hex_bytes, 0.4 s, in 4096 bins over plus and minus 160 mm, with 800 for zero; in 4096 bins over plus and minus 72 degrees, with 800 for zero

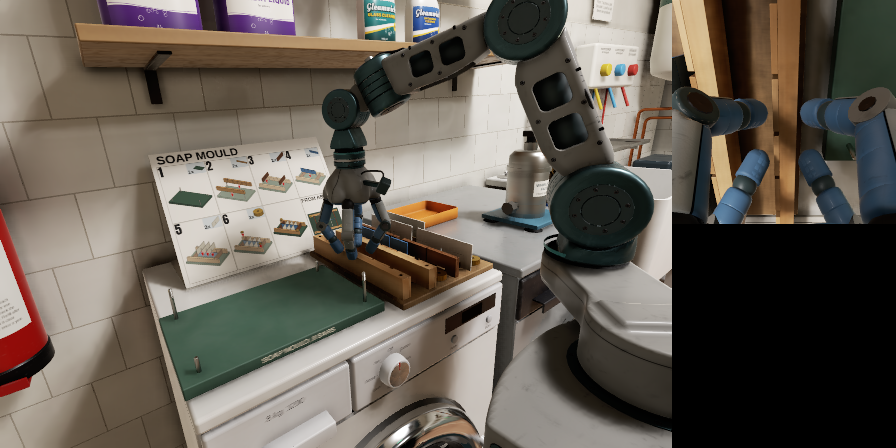R 20 258 662, 0 100 0, -98 0 20, 43, tips 0 -31 157, 31 0 157, 0 31 157, -31 0 157. Base. Camera 327, -2 30 95, 100 7 0

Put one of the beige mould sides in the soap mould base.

7FD8028B5800800800BA1800800800800800800800800800800800800800800800
